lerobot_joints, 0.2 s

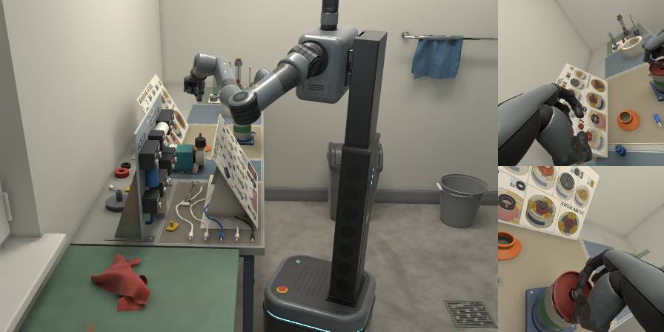R joints 25 62 -66 130 7 -83 99, 464 -180 128, 3 0 -100, 94 -35 3, 4, tips 17 31 108, 25 59 110, 6 45 64, -13 42 57. L joints 26 64 -30 129 57 -57 19, 539 136 284, 12 -10 -99, -75 65 -15, 11, tips 17 -27 108, 26 -66 110, 6 -43 75, -13 -40 66. Torso joints 755. Base. Camera -447 2034 949, 34 -85 -41, -93 -37 1
{"right_j1.pos": 25.2, "right_j2.pos": 62.4, "right_j3.pos": -65.8, "right_j4.pos": 129.9, "right_j5.pos": 7.2, "right_j6.pos": -82.7, "right_j7.pos": 99.1, "right_grip.pos": 4, "right_thumb_x.pos": 16.9, "right_thumb_y.pos": 31.5, "right_thumb_z.pos": 107.5, "right_index_x.pos": 25.0, "right_index_y.pos": 58.9, "right_index_z.pos": 109.9, "right_middle_x.pos": 5.6, "right_middle_y.pos": 45.1, "right_middle_z.pos": 64.0, "right_ring_x.pos": -13.5, "right_ring_y.pos": 42.1, "right_ring_z.pos": 56.8, "left_j1.pos": 26.0, "left_j2.pos": 64.3, "left_j3.pos": -30.5, "left_j4.pos": 129.3, "left_j5.pos": 56.9, "left_j6.pos": -57.0, "left_j7.pos": 18.8, "left_grip.pos": 12, "left_thumb_x.pos": 17.3, "left_thumb_y.pos": -26.9, "left_thumb_z.pos": 107.8, "left_index_x.pos": 25.7, "left_index_y.pos": -66.1, "left_index_z.pos": 109.6, "left_middle_x.pos": 5.6, "left_middle_y.pos": -43.5, "left_middle_z.pos": 74.7, "left_ring_x.pos": -13.1, "left_ring_y.pos": -40.4, "left_ring_z.pos": 66.3, "t1.pos": 754.5, "forward.pos": 0.0, "left.pos": 0.0, "turn_left.pos": 0.0}

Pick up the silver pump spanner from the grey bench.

{"right_j1.pos": 25.2, "right_j2.pos": 62.4, "right_j3.pos": -65.8, "right_j4.pos": 129.9, "right_j5.pos": 7.1, "right_j6.pos": -82.7, "right_j7.pos": 99.0, "right_grip.pos": 12, "right_thumb_x.pos": 16.9, "right_thumb_y.pos": 27.0, "right_thumb_z.pos": 107.5, "right_index_x.pos": 25.5, "right_index_y.pos": 64.9, "right_index_z.pos": 109.4, "right_middle_x.pos": 5.6, "right_middle_y.pos": 44.1, "right_middle_z.pos": 67.5, "right_ring_x.pos": -13.5, "right_ring_y.pos": 41.1, "right_ring_z.pos": 60.3, "left_j1.pos": 26.0, "left_j2.pos": 64.3, "left_j3.pos": -30.4, "left_j4.pos": 129.3, "left_j5.pos": 56.9, "left_j6.pos": -57.0, "left_j7.pos": 18.9, "left_grip.pos": 12, "left_thumb_x.pos": 17.4, "left_thumb_y.pos": -27.0, "left_thumb_z.pos": 107.8, "left_index_x.pos": 26.1, "left_index_y.pos": -66.2, "left_index_z.pos": 109.5, "left_middle_x.pos": 5.6, "left_middle_y.pos": -43.5, "left_middle_z.pos": 74.9, "left_ring_x.pos": -13.3, "left_ring_y.pos": -40.2, "left_ring_z.pos": 65.6, "t1.pos": 754.5, "forward.pos": 0.1, "left.pos": 0.0, "turn_left.pos": 0.0}
